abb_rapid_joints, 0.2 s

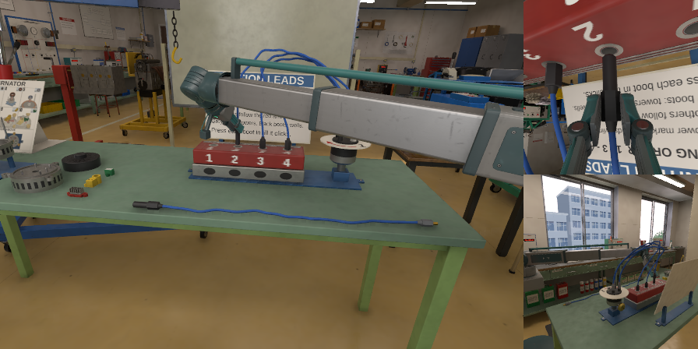R joints 31 93 240 232 -50 -87 84, 772 -640 169, -33 -70 -64, 91 -43 0, 19. Torso joints 582. Base. Camera 612 287 389, 7 -92 -38, -100 -9 3
MoveAbsJ [31.2,92.7,239.6,231.7,-49.9,-87.1,84.2], vmax, fine, tool0;
g_MoveTo 18.9;
Set_torso [581.5];
Set_base [0.0,0.0,0.0];

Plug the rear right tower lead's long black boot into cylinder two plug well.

MoveAbsJ [31.1,92.6,239.9,232.1,-50.1,-87.2,84.1], vmax, fine, tool0;
g_MoveTo 0.0;
